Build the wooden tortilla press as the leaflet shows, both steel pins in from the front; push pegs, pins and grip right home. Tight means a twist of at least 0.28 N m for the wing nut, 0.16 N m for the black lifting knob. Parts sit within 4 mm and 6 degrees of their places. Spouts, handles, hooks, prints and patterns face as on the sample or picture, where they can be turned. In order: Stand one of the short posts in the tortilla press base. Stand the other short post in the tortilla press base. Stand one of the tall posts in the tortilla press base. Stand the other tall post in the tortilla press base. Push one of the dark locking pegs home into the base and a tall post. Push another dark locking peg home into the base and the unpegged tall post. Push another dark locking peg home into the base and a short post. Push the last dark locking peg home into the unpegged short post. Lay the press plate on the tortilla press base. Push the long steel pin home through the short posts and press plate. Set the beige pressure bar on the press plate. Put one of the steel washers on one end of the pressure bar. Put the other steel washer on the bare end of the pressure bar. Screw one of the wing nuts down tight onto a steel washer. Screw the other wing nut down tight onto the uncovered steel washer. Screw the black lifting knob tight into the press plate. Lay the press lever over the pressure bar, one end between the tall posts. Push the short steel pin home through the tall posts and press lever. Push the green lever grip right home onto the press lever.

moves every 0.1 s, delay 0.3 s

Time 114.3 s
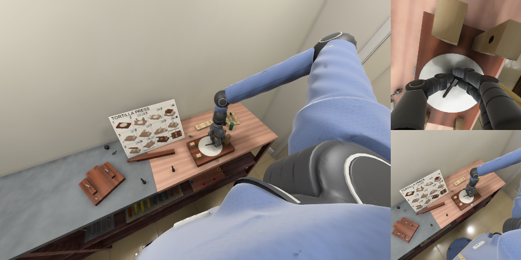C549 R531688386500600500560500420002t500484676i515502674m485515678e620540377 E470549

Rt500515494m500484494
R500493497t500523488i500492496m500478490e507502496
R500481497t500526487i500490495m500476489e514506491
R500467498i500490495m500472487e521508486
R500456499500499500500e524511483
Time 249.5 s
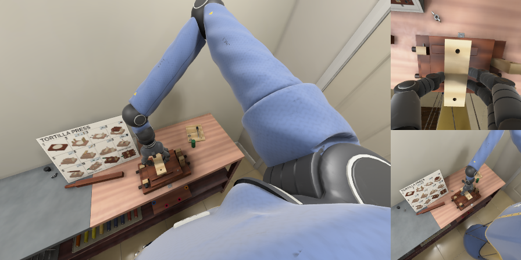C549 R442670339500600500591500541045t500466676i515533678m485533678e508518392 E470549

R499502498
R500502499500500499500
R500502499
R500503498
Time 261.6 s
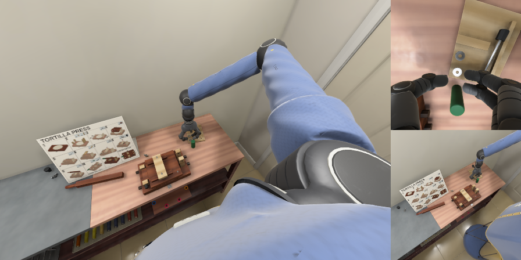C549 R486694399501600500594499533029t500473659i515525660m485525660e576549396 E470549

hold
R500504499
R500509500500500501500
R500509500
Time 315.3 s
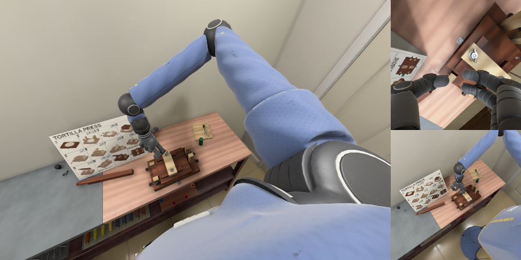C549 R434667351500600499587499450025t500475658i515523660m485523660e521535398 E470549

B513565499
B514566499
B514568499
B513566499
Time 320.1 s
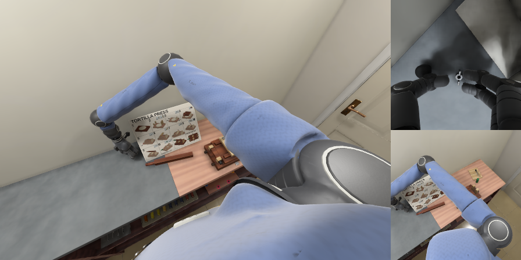C549 R382698367500600500594500466025t500475658i515523660m485523660e474557381 E470549

hold
R502504497501501500500
R503509495501502500500
R502511496500502500500
R501509498
R500505498
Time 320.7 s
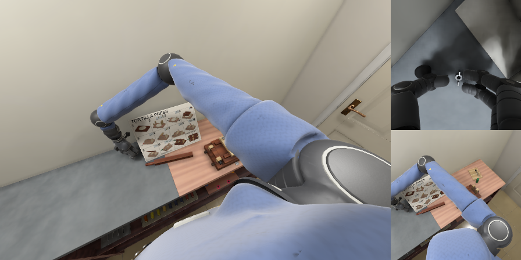C549 R382699367500600500594500465025t500475658i515523660m485523660e475557381 E470549

hold
Rt500505500i500496500m500496500
R500499499i500495500m500495500
Rt500505500i500495500m500495500
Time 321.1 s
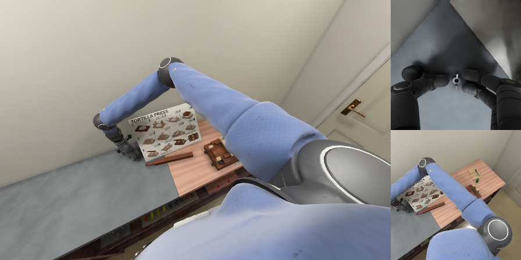C549 R383703366500600500593500464025t500475658i515523660m485523660e474561381 E470549

Ri500495500m500495500
Rt500502500i500495500m500495500
Rt500503500i500495500m500495500
Rt500503500i500495500m500495500
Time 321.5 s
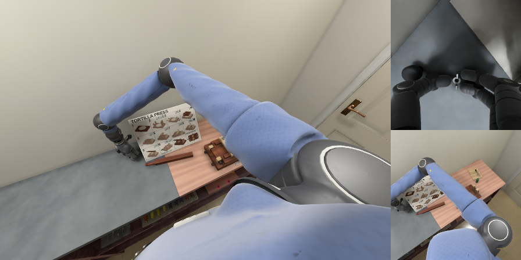C549 R383703366500600500593500464016t500480658i515519660m485519660e475561381 E470549

Rt500504500i500495500m500495500
Rt500499500i500500499m500500499
Rt500501499i500499499m500499499
Rt500503498i500498498m500498498
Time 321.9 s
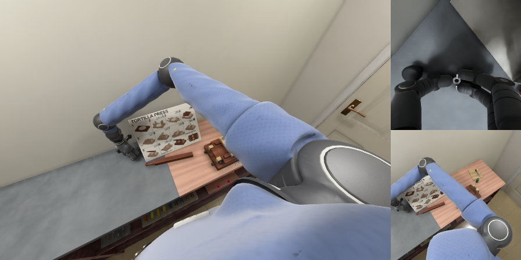C549 R383703366500600500593500464007t500483659i515513660m485513660e475561381 E470549

Rm500498499
Ri500497499m500497499
Rt500503499
hold
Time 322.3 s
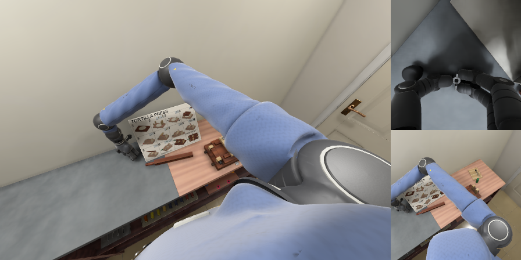C549 R383703366500600500593500464006t500483658i515513660m485512660e475561381 E470549

R500497499i500497499
R500488499e498492500
R500477499
R500466498
R500459498
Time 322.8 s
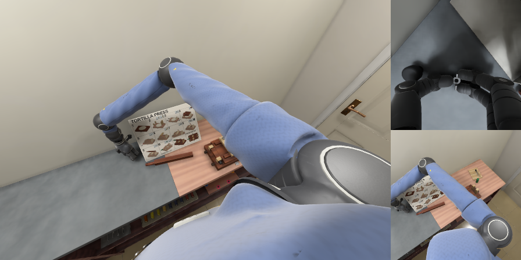C549 R383703366500600500593500464006t500484658i515512660m485512660e475560381 E470549

R498452497
R497450496500501500500
R500462492
R506476488500501499500
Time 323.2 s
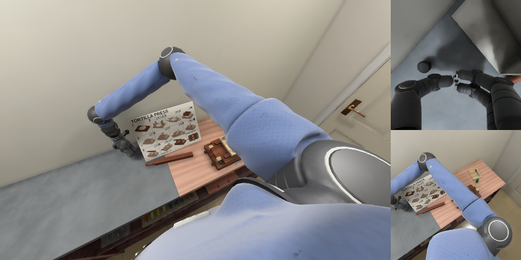C549 R383689366500600500593500464006t500484658i515512660m485512660e477551383 E470549

R524488490500502499500e515490507
R543496495
R552499498500501500500
R554499499500502500500
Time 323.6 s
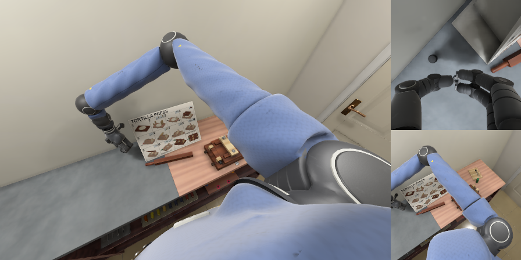C549 R383672363500600501593501462006t500484658i515512660m485512660e480540384 E470549

R552499499
R551500498500501499500
R550500498e540497511
R551499498500501499500e542496510
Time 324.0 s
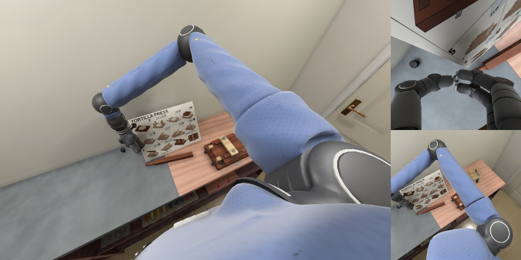C549 R404671362499600501592502460006t500484658i515512660m485512660e497538392 E470549

R552499498500502499500e544498509
R553500499e547500508
R552499499499501499500e548500506
R551498498500502499500e549500505
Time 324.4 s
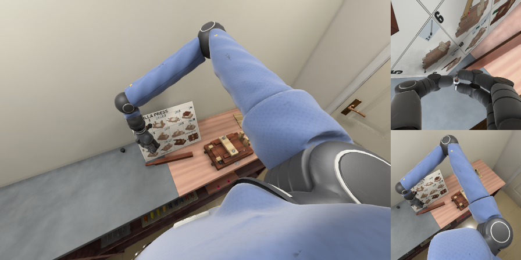C549 R427672361499600502591502459006t500484658i515512660m485512660e516536397 E470549

R551499498e549500503
R551499498500501499500e552500501
R551499498e554501499
R551499498500501499500e552502496
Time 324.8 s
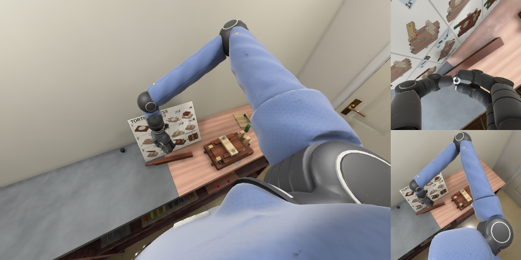C549 R450672361499600502590502456006t500484658i515512660m485512660e537535399 E470549

R551499499500502499500e556500494
R551499498e557502491
R551499498500501499500e558504488
R551499498500502499500e561503485
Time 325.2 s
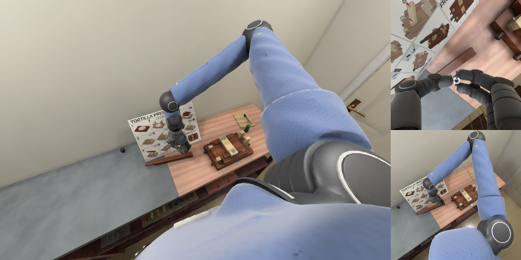C549 R471672361499600502589502455006t500484658i515512660m485512660e560535398 E470549

R551498499e563504481
R551499498500501500500e565505476
R551500498
R550498499501502499500
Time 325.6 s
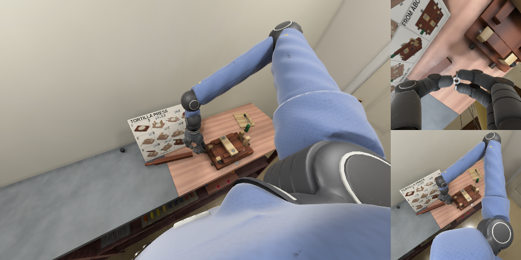C549 R496672361500600502588501453006t500484658i515512660m485512660e585536393 E470549

R550499498
R550499498500501499500e564511458
R549499499500501500500e564513452
R547499498e559515450
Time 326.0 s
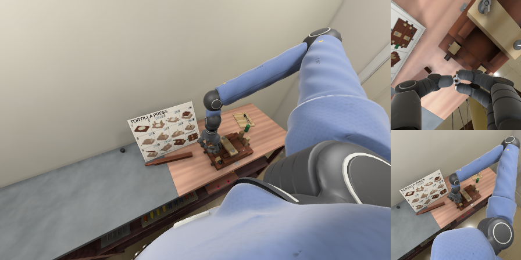C549 R519672361499600502587502451006t500484658i515512660m485512660e613539381 E470549

R543500498500501499500e554520450
R538501498500502499500e546523451
R529504499e533517461
R517507499
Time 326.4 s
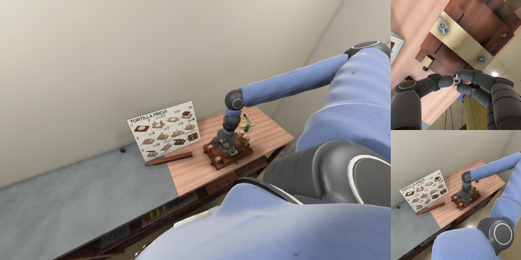C549 R541672360499600502586502450006t500484658i515512660m485512660e641544360 E470549

R508506499501500499500
hold
hold
hold
